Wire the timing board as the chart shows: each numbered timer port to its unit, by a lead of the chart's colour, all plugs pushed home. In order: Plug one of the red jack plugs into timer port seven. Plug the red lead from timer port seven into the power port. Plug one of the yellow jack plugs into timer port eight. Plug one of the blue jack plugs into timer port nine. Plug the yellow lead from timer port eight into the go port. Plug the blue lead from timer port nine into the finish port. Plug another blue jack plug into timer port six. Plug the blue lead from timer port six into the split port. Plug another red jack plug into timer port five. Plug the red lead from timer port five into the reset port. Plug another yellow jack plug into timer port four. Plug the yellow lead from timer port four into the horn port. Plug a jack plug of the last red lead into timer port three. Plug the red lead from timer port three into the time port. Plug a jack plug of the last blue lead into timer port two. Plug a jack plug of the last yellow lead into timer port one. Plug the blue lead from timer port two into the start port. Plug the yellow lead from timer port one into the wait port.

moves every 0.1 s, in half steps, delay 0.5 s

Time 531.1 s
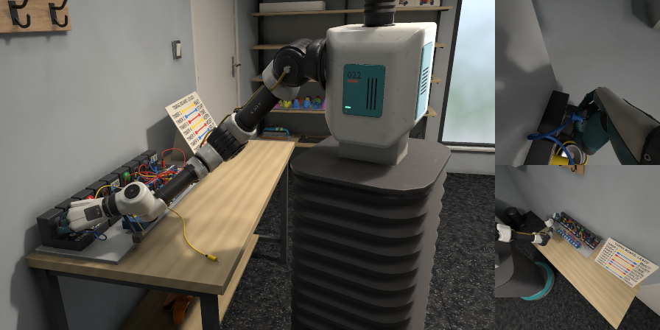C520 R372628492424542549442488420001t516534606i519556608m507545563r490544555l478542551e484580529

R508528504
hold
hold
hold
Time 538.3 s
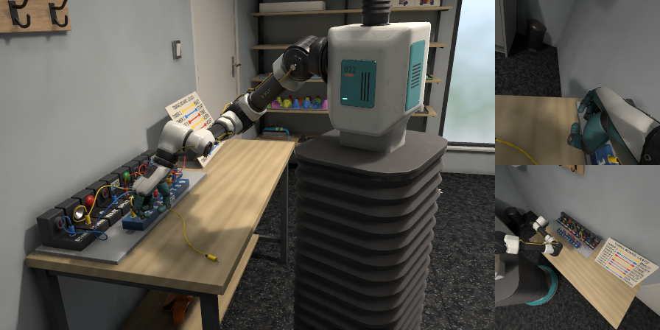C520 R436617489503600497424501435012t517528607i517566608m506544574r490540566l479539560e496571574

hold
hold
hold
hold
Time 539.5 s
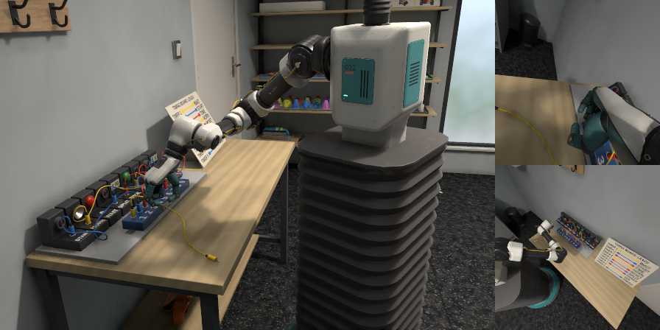C520 R438617500504600497422501437012t517528607i517566608m506544574r490540566l479539560e501571584

R571524438479482479500
R566528442480484480500
R553530454482488483500
R539528465487490487500
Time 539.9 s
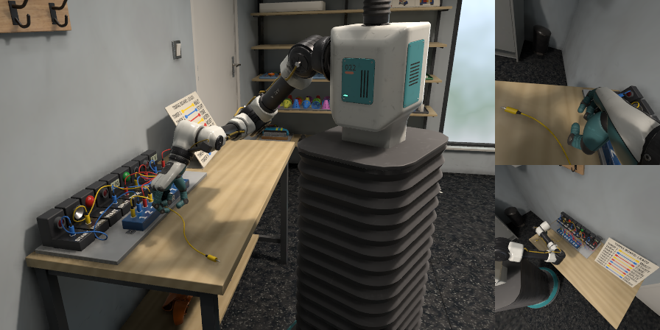C520 R449621491515598487429502430012t517528607i517566608m506544574r490540566l479539560e506579579

R523522480492494493500
R511518491
hold
hold
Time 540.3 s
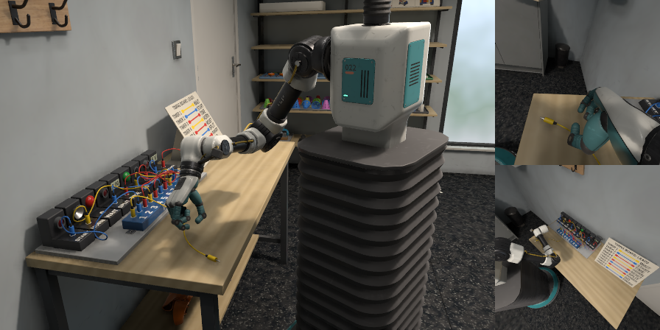C520 R462626479529593477437501423012t517528607i517566608m506544574r490540566l479539560e513587573

R500498500
hold
R502500499
R506506495
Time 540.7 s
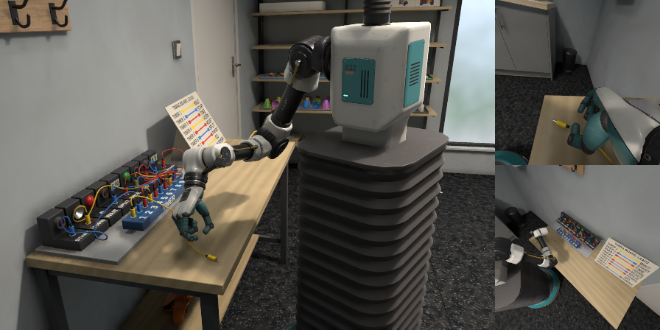C520 R466631476534590474440500420012t517528607i517566608m506544574r490540566l479539560e518592567

R513514490
R521528484
R525540481
R525542483
R519538488
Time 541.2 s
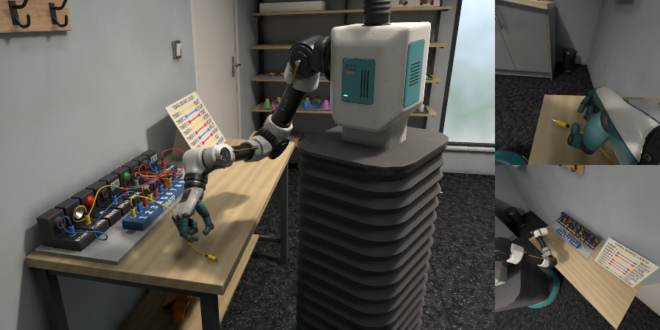C520 R466632476534590474440500420012t517528607i517566608m506544574r490540566l479539560e518593567

R511534494
R505526496
R500514497
R500506497
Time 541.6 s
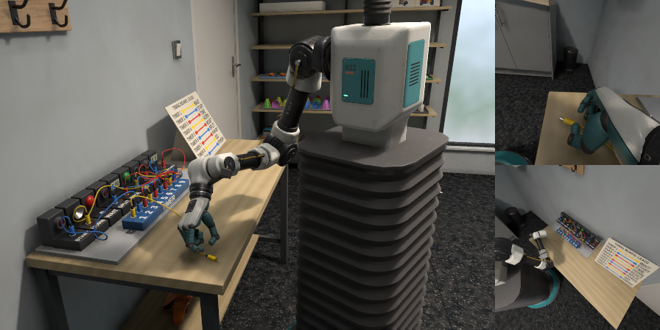C520 R471640472534590474439500420012t517528607i517566608m506544574r490540566l479539560e526598560

hold
hold
Rt499505500i500495500
hold
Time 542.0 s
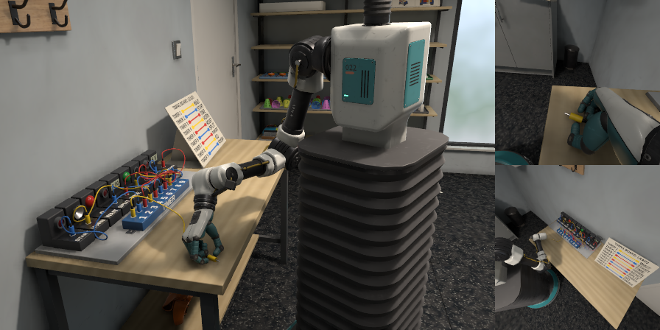C520 R472646471534590474440500420012t518528606i517566608m506544574r490540566l479539560e529599558

hold
Ri501495500
hold
Rt500502500i501496500
Rt499503501i500496501
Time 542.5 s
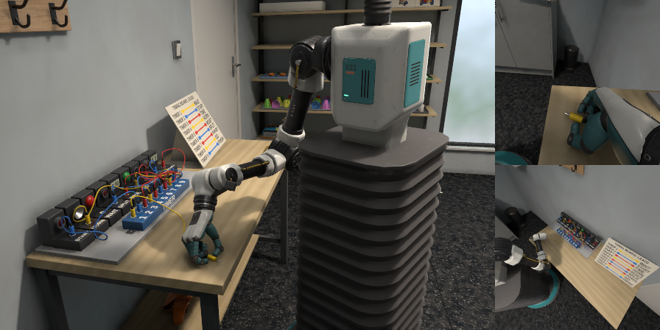C520 R472646471534590474440500420010t518529606i518564607m506544574r490540566l479539560e529599557

Rt499501500i499500500
R503502500502500499500t500501499i500498499m500500499r500500499
Rt500504498i501495497m500500497r500500497l501500497
Rt500506497i501493496
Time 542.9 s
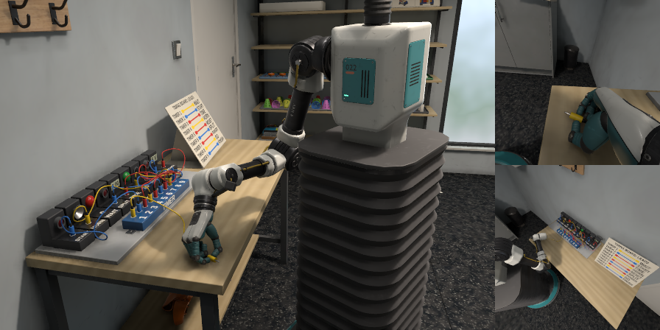C520 R472646471534590474439500420004t518532606i519559607m506544574r490540566l479539560e529599557

Ri501494497m500500497r500500497
Rt500507497i501493497m500500497r500500497l501500497
Ri501493498m500500497
Rt500506498m500500497r500500497
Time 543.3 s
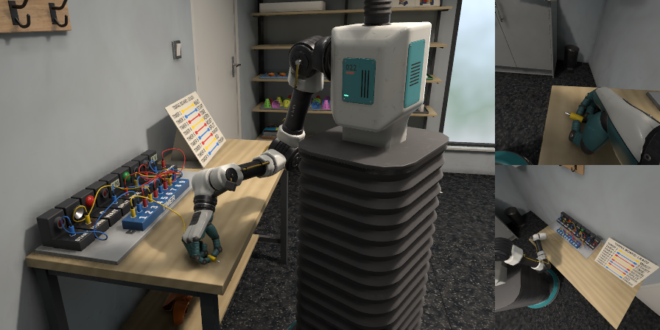C520 R472646471534590474440500420002t518534605i519558607m506544573r490540565l479539559e529599557

R500500500t501508496i502492496m500500497r499500497l500500498
R500490500t502514492i503486492m500500497l500501498
R500474500t502517490i503484490m500500497r500501498
R495454504502500503500t502516492i503484491m500500497r500501498l500501499
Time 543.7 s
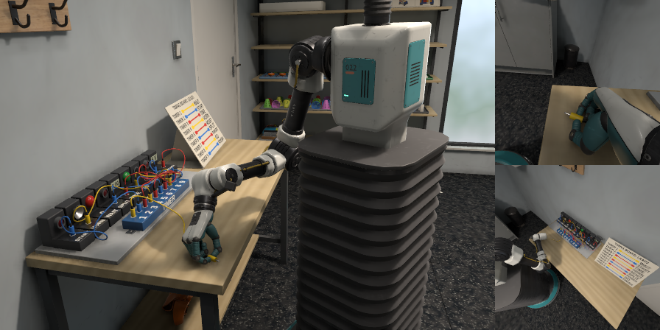C520 R472646471534590474439500420001t518535605i519557607m506544570r491540562l479539555e529599557

R486438508506500508500t501512495i502488494m500500497r500501498l500501498
R471432518510500513500t501509496i502491495m500501498
R457434523513500517500t501511495i502489494r500501499l500501499
R443442531518500524500i500490494m500501499
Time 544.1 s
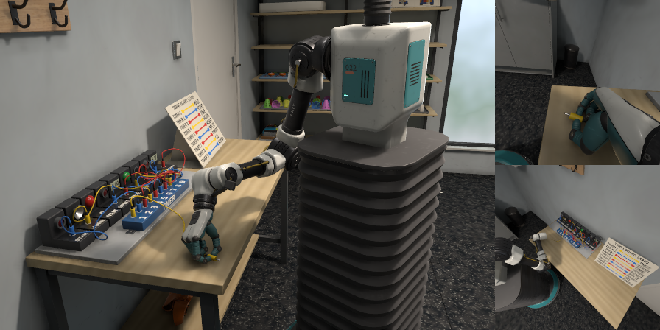C520 R472644472534590474439500420000t518535605i519556607m506544566r490540558l479540553e528599558

R435450537521498527500t501509496i499492496r499501499
R430458541523498530500r499502499
R430462541523500530500
R432464540523500530500t502510495i501491495
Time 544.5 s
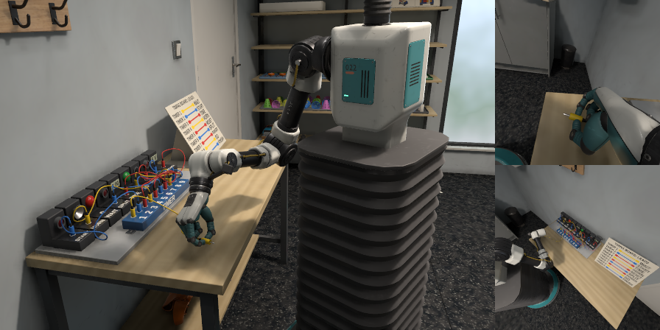C520 R465631475526595481439500421001t517535606i521556608m506545563r490541556l479541551e522596562

R430466541523500530500t502509495i501492495
R429470539523500530500t503510495i502491495
R430472541523498530500t502510495
R430474541522498531500
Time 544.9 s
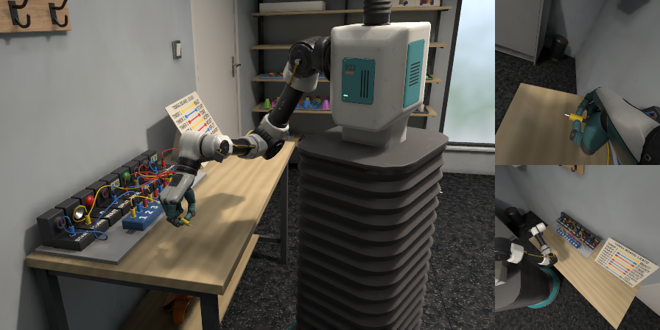C520 R450622485505600496440500420001t517534606i519556608m506545562r490543556l478541551e512590566

R430476541522500531500t501509496i501492496
R432480540523500530500t501510495i501491495
R430480541524500532500t502512494i502489494
R432482540522500531500t502514492i503488492
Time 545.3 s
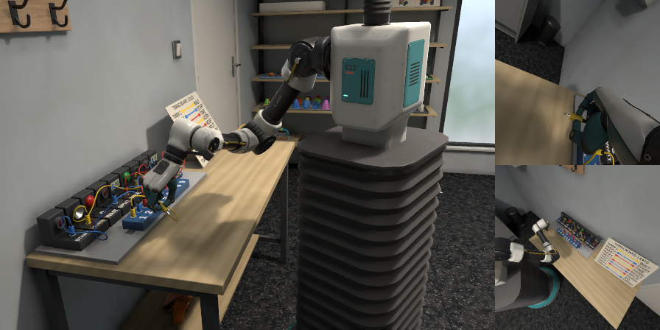C520 R435617493486598511440500420001t518534606i519556608m506545562r490543556l478541551e507588567

R430486541523500530500t502516491i503486491m500500501
R429488542523498530500t503517490i504485490
R430488541522498531500t503519489i504483489
R432492542522500531500
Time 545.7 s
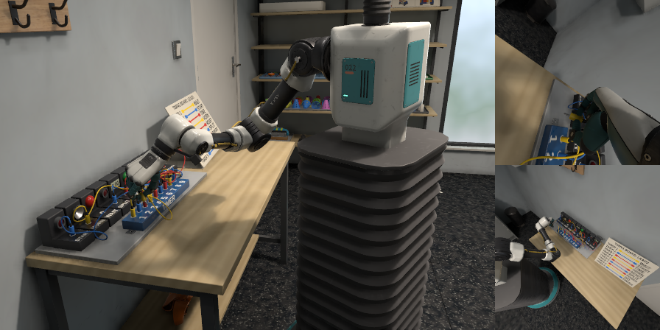C520 R419612503465590526440500420001t518534606i519556608m506545562r490543556l478541551e503585567

R432496542524500532500
R434502538522500531500
R440508536518498527500
R452516529516498521500
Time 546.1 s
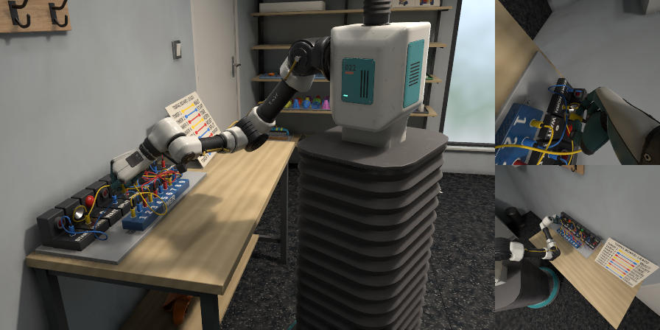C520 R401608514444572541441500419001t518535606i519556608m506545563r490543556l478541551e500584565

R467520520512500516500
R485520509506500511500
R495514504t502514492i503486491m500500499
R500506500t501510495i502490494l500501499
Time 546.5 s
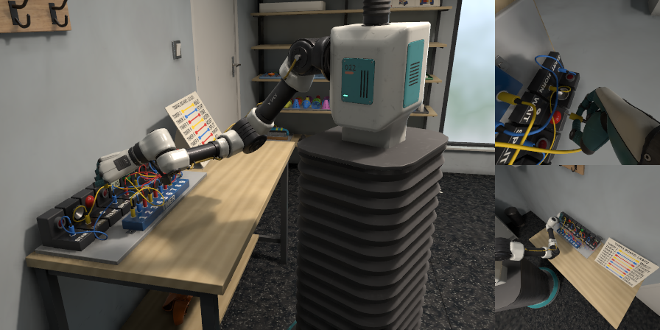C520 R387608522432553550441500419001t518535606i519556608m506545563r490543556l478541551e499585562

Rt501508496i502492495
hold
hold
hold
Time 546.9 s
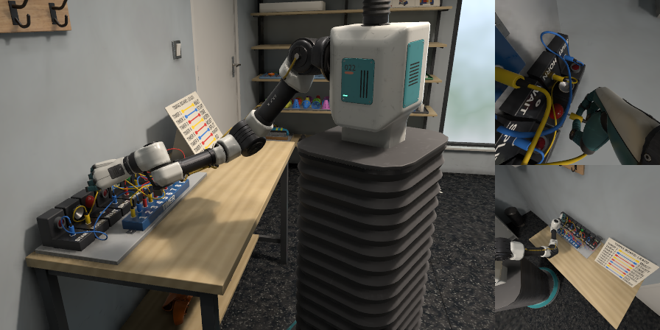C520 R380613526427543553441501419001t518535606i519556608m506545563r490543556l478541551e498586558

hold
R502494503
hold
R503494500
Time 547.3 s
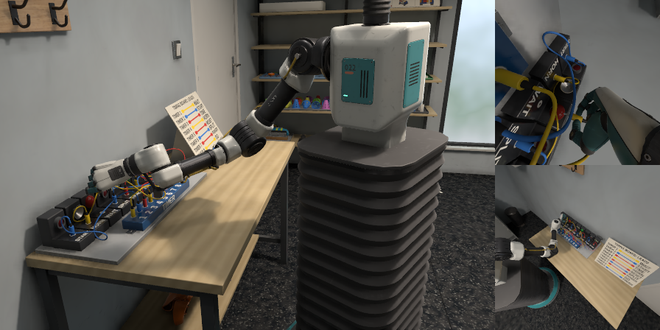C520 R380613526427543553441500419001t518535606i520556608m506545562r490543555l478542550e498586557

hold
hold
R504510499
R504526499
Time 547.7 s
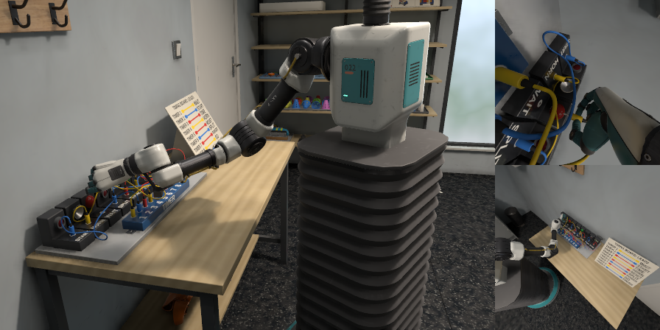C520 R380613526427543553441500419001t518535606i520556608m506545562r490543555l478542550e498586558

R503542500500500503500
R502548499
R503542498
R503524498
R504508499
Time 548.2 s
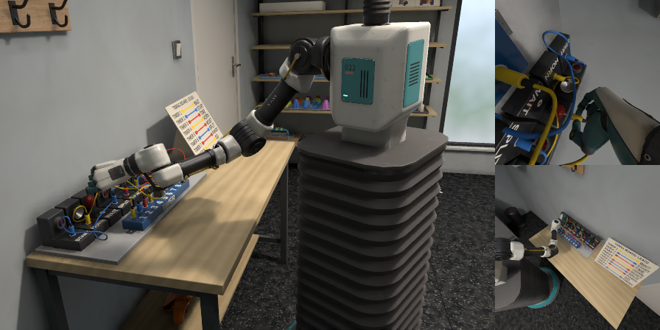C520 R380614526427543553441500419001t518535606i520556608m506545562r490543555l478542550e499586558

R503500500
hold
hold
hold
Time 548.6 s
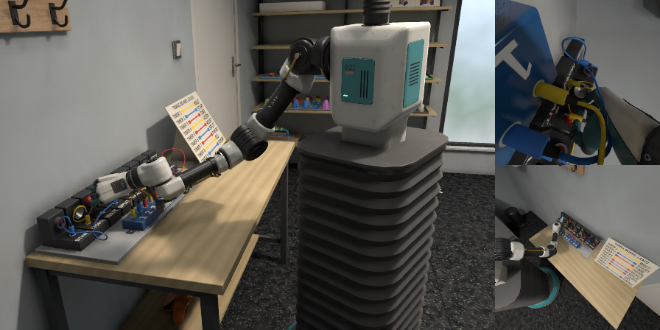C520 R380624526427542553441500419001t518535606i520556608m506545562r490543555l478542550e500588554

hold
R502498499
R503500498
R503502498
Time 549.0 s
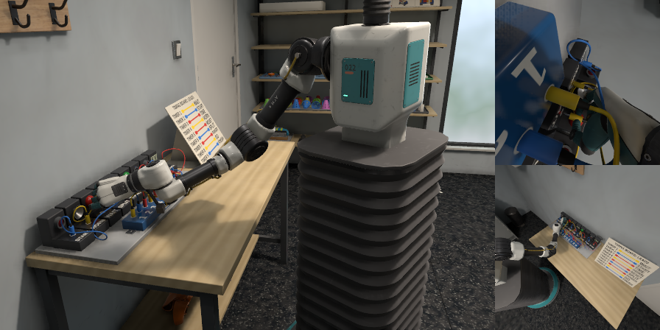C520 R380625526427542553441499419001t518535606i520556608m506545562r490543555l478542550e500589553

R503504500
R503506500
R504506499
Rt501510495i501490494m500500501l500499501
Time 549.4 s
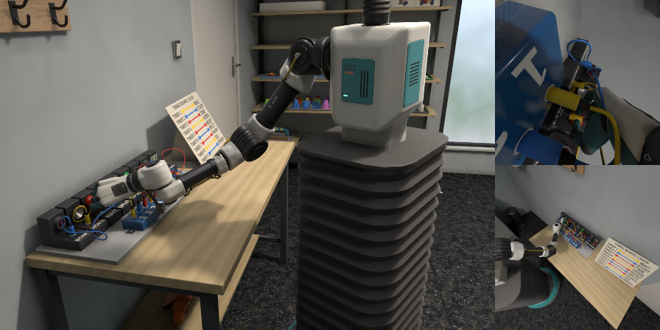C520 R380626526427542553441499419001t518535606i520556608m506545562r490543555l478542550e500589553

Rt501512494i501488493
Rt502514493i502486492
Rt502516492i501485491
Rt503518490i500483488
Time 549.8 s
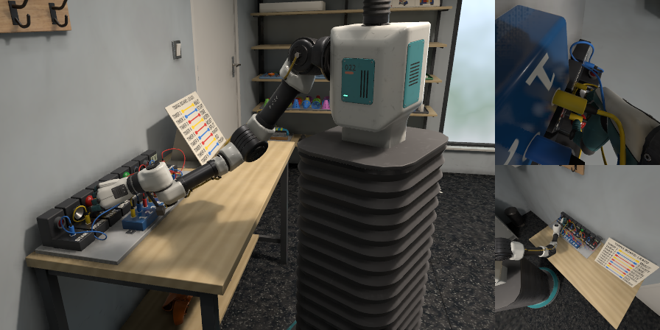C520 R380627525426542553441499419001t517535606i520556608m506545562r490543555l478542550e500589552

Rt504519489i503482488
Ri503481487
hold
R504500502t505521487i505480486
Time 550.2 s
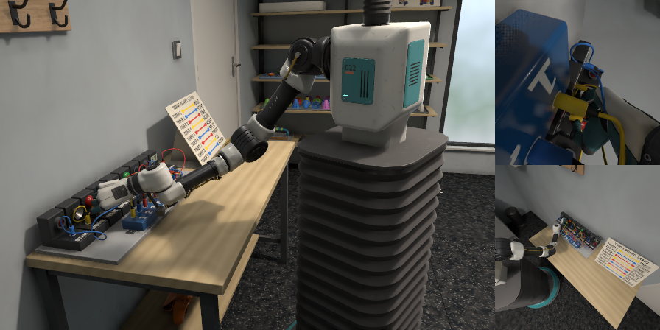C520 R380628525426542553441499419001t516535606i520556608m506545563r489544556l477542551e499589552

R506506505i505480485
R508514507t505522486
R509520508t504522486i505479485
R510522507
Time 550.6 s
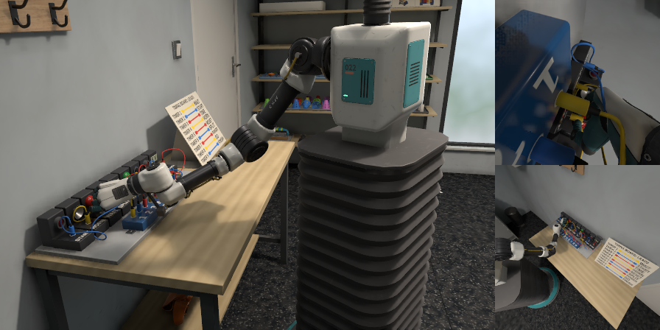C520 R381628525427542553441499419001t516535606i519556608m506545563r489544556l477542551e500589552

R510526507
R509526508
R508518507
hold
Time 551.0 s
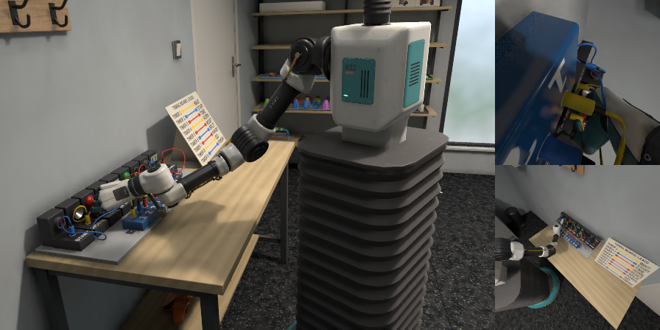C520 R381629526426542553441499419000t516536606i518557608m506545563r489544556l477542551e500589552

hold
R506512505
R505506504501500502500
R504502502501500502500
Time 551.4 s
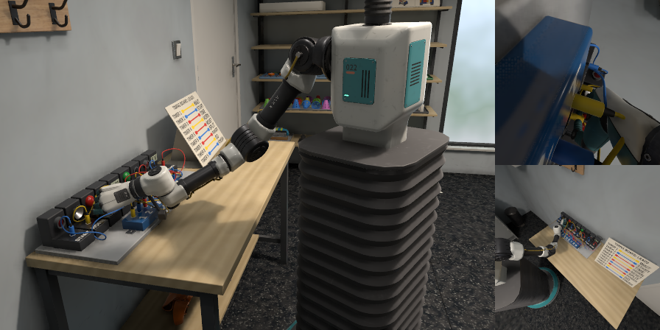C520 R381631526426542552442498419000t515536605i518557609m506545563r489544556l477542551e499589552

R503498500t505521487
R503496500t504515492i503485489m500499502r500499502l501500501
Rt503503499i501498496m500498507r500498506l501498505
Rt501494501i499507499m500499507r501496507l501499505
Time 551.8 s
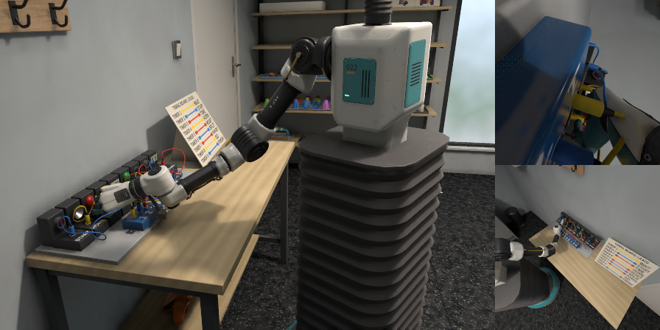C520 R381631526426543552442498419000t515536605i518557609m506545563r489544556l477542551e499589552

Rt501491502i498509500m500500506r500498507l501498507
Rt501491502i498508500m500500506r500499505
Rt500496500i499504500m500499504
Ri500501500m500500502
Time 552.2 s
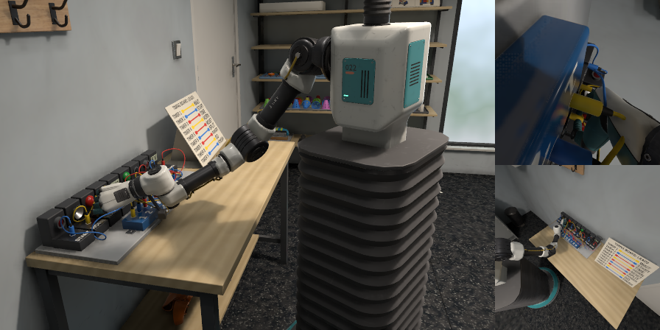C520 R381630526426543552442498419000t516536606i519557609m506545564r490543557l478541551e500589552

Rt500501499i500499500
R508488497
R511478494
R516462488
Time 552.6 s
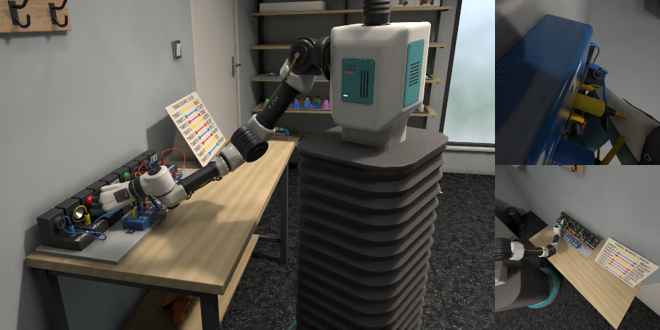C520 R381631526426543552442499419013t518527607i517567608m506543574r490540565l479539559e500589552

R520452487
R521456489
R515462491
R508478494
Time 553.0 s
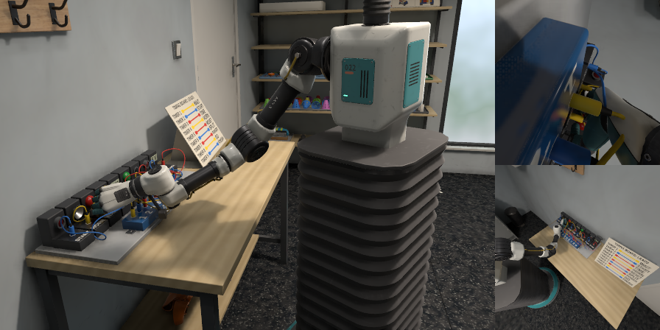C520 R382630525426543552442499419012t518528606i517566608m506543574r490540566l479539559e501589553

R503490498
hold
hold
hold
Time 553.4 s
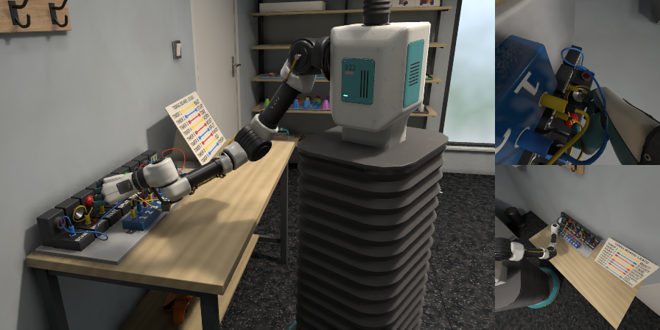C520 R385622523426542552442498419012t518528606i517566608m506543574r490540566l479539559e503590556

R504486499
R506474498t498493500i499506500
R518464494500500497500t497483505i498517507
R534460492501500494500t495478509i498515507
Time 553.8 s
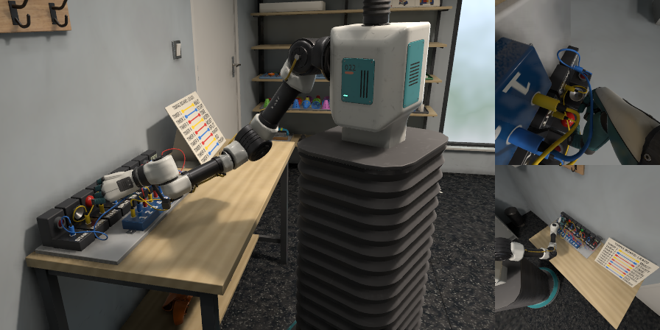C520 R386620523426542552442498419012t518528606i517566608m506543574r490540566l479539559e503590557

R553458487501500492500t496478508i499512506
R569462482500500487500t497485505i500504503
R581468478502500486500t500500501
R589472475503500485500t501507500
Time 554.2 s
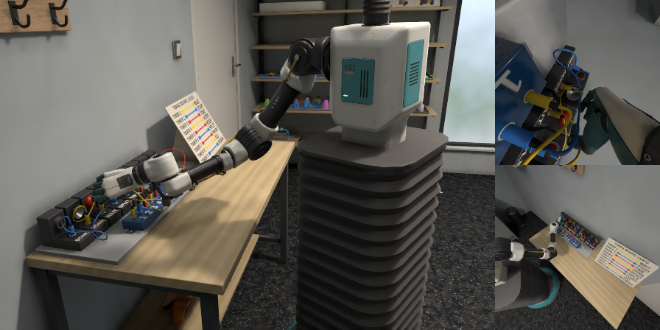C520 R387616522426543552442499419022t516521608i516573610m506544574r490540566l479539559e503589559

R591476473502502483500t503508499
R586476474501502484500
R579478478501502484500t501502500
R568480480500500487500
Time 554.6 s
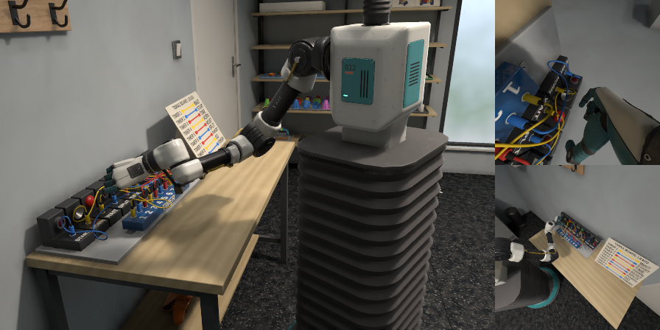C520 R401609519429548552442504418048t513501616i515584616m506544574r490540566l479539559e508589565

R549486485501500492500
R533492490501502494500
R516494495
hold
